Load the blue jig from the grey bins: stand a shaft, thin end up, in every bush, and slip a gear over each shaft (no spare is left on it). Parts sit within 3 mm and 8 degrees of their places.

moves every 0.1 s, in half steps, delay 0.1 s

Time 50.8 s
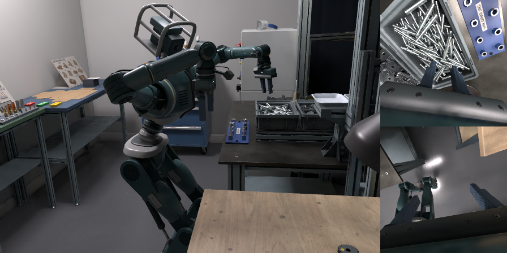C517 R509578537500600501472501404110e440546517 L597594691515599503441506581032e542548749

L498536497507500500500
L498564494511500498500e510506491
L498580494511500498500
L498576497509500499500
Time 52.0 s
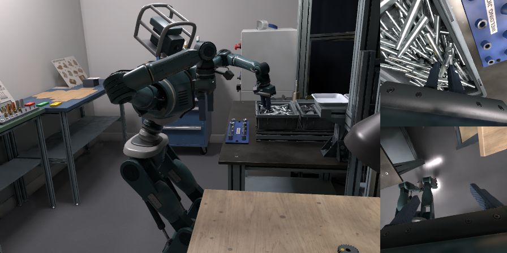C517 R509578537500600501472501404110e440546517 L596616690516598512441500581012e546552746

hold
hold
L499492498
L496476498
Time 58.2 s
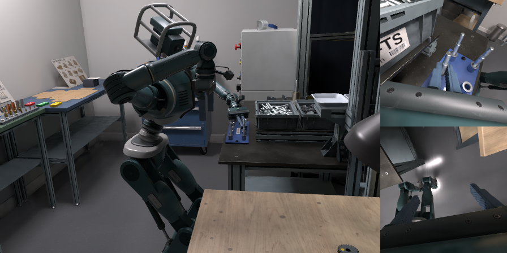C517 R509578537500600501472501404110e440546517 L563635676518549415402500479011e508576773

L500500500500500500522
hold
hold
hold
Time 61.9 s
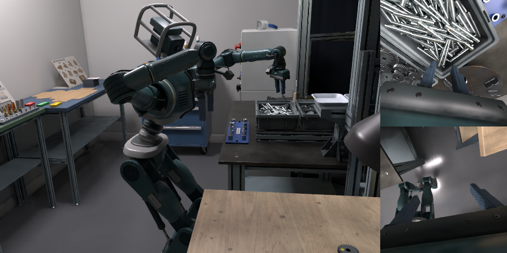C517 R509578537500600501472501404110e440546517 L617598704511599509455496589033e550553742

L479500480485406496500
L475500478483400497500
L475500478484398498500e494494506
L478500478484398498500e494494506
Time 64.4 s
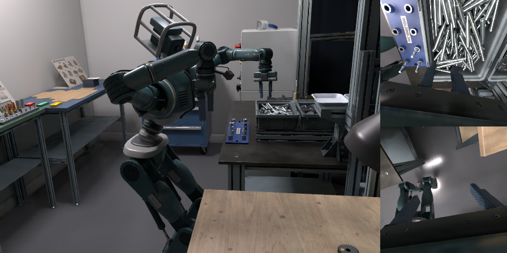C517 R509578536500600501472501404110e440546517 L592598680501599485592493461033e544549747

L509522506483500518500
L511540509471500532500
L511554509462500540500
L506562508461500538500
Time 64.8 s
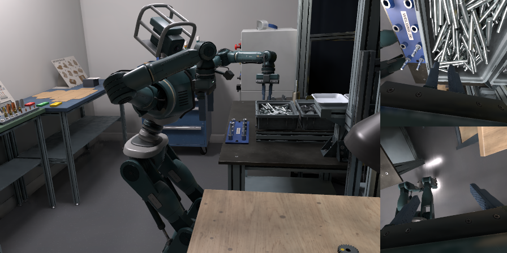C517 R509578536500600501472501404110e440546517 L593604681484594470592503461020e546556748

L499562506468500531500
L495554503480500521500
L494544502492500510500
L496530501498500504500
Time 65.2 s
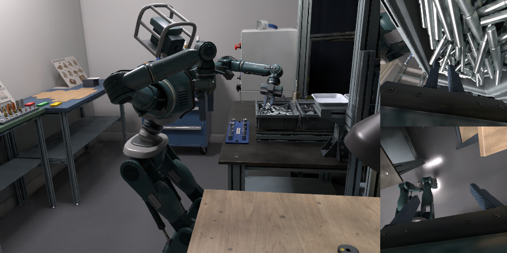C517 R509578537500600501472501404110e440546517 L594615682467581452591514460020e548563748

L497518502500500500500
hold
L497510502503500501481
hold
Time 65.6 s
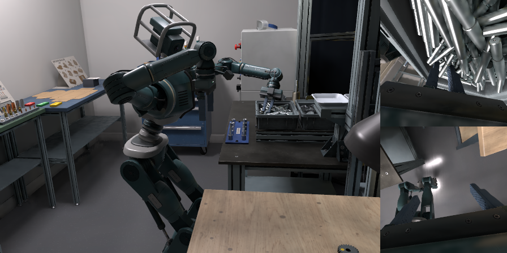C517 R508578536500600501472501404110e440546517 L593618682466580451590514460020e548565748

hold
hold
hold
L497502502
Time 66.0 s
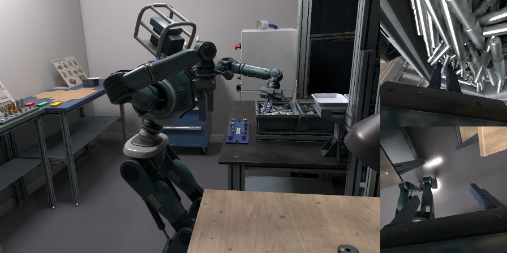C517 R509578536500600501472501404110e440546517 L593618682466580451591514460011e548565748

L498490504503502501500
L499468503503510493500
L504448502503520486500
L509440503507540474500e509464482
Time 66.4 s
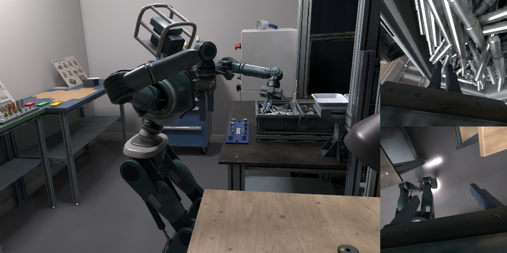C517 R509578537500600501472501404110e440546517 L593614683466582453589511456011e548562747

L519440507509562463500e514458471
L527442508511578459500
L533446509515584461500
L539452512515586466500
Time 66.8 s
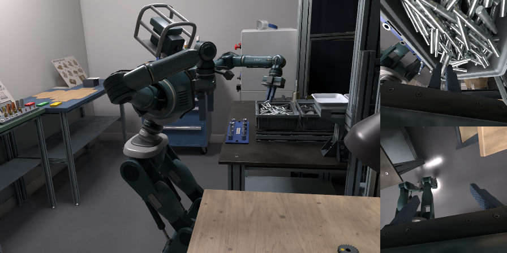C517 R509578537500600501472501404110e440546517 L597603684470591471565497424011e550556742

L543458510515584473500
L536472507514566481500
L525482505511544488500
L514492503506522494500
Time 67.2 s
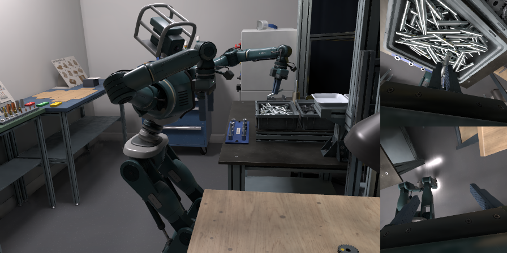C517 R509578536500600501472501404110e440546517 L605594686480598496512498401011e555550732

L506496501
L500500500
hold
L497500499497502499500
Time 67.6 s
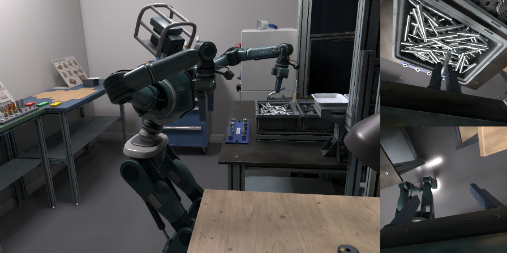C517 R509578537500600501472501404110e440546517 L607593686482598500503500400011e556549730

L484500498492510498500
L466500496483520497500
L438500494468536492500
L414502490455552487500e442526597
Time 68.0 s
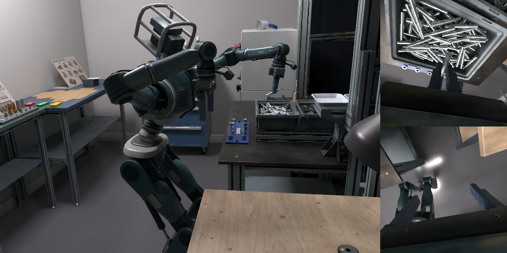C517 R509578536500600501472501404110e440546517 L600593685485598490487488402011e551552739

L398504489449562481500
L392506486446564476500
L392514486447562471500
L394520489448560465500
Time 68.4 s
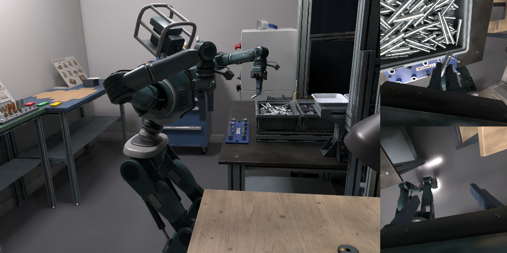C517 R509578537500600501472501404110e440546517 L580594683490592463447463423011e539559756

L397530490449558457500
L404540490450556451500
L413556489451552446500
L426568490453546445500e375538529
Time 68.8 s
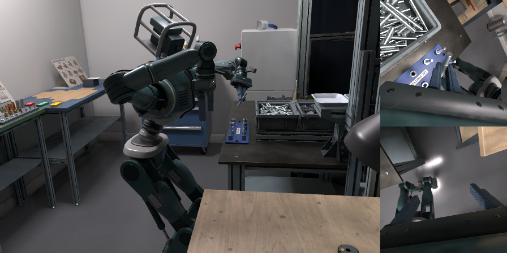C517 R509578537500600501472501404110e440546517 L559602681496575435411467467011e515571771

L444580492459538450500e400530517
L461586495469528458500e434522506
L477582498481516472500
L488570501493508486500
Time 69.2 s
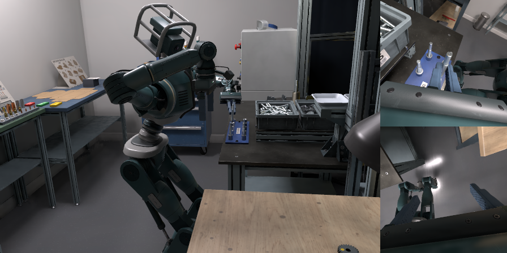C517 R509578537500600501472501404110e440546517 L548619679500556417400495497011e494577775

L496548501498504494500
L498526501
L498510501
hold
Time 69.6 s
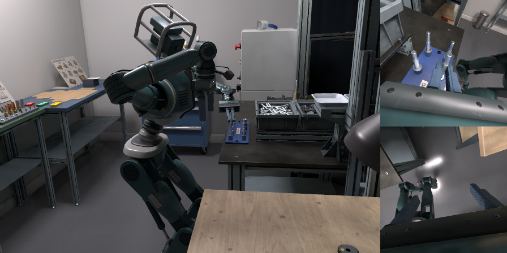C517 R509578537500600501472501404110e440546517 L547627679500554416400499499011e494577775

hold
hold
L502502499
L501506497
L501510497
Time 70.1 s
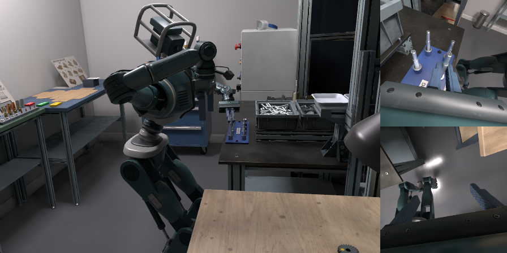C517 R509578537500600501472501404110e440546517 L547628679500554416400499499011e494577775

L500510500
L500508500
L500506500
L500506500
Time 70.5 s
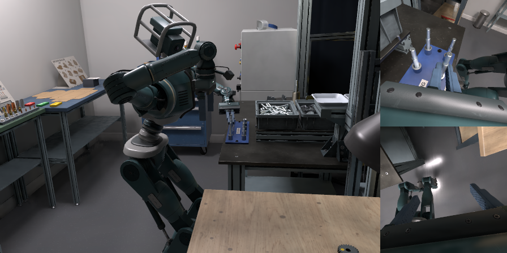C517 R509578537500600501472501404110e440546517 L547630679500554416400499499011e496577775

L500506500
L500508500
L500508500498500501500
L500508500
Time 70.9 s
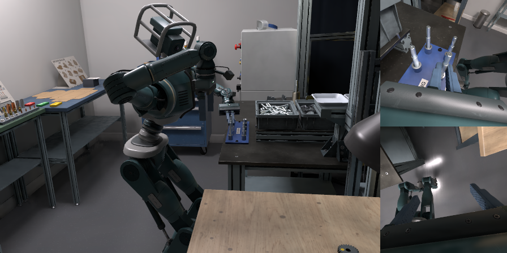C517 R509578537500600501472501404110e440546517 L547632679500554416400499499011e497577775

L500508500
L500508500
L500510500
L500510500
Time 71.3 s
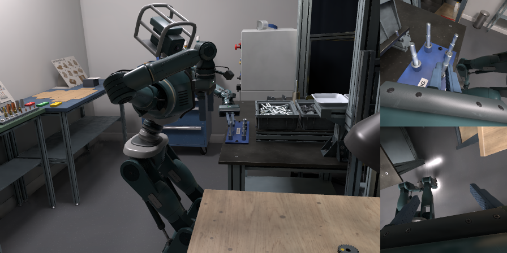C517 R509578537500600501472501404110e440546517 L547633679500553415400499499011e497577775

L500508500
L500508500
L500510500
L500510500
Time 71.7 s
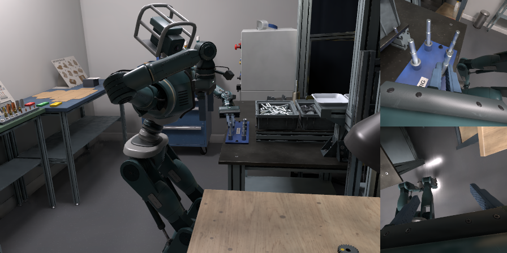C517 R509578537500600501472501404110e440546517 L547635679500553415400499499011e498577775

hold
hold
L500502500500500500521
hold
